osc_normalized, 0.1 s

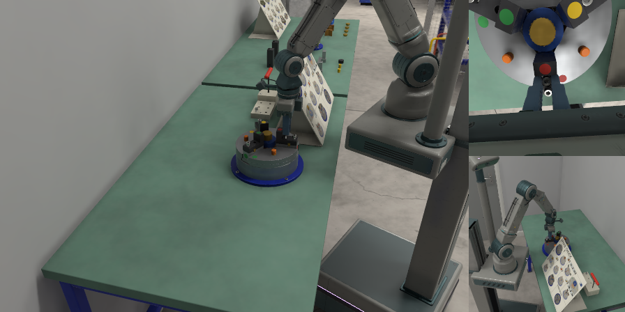R 306 362 989, 0 0 -100, 41 -91 0, 12. Base. Camera -357 1366 1679, 56 -62 -55, -76 -65 -4

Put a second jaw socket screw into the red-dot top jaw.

[-0.004, -0.004, -0.021, 0.000, 0.000, 0.000, 1.00, 0.000, 0.000, 0.000]
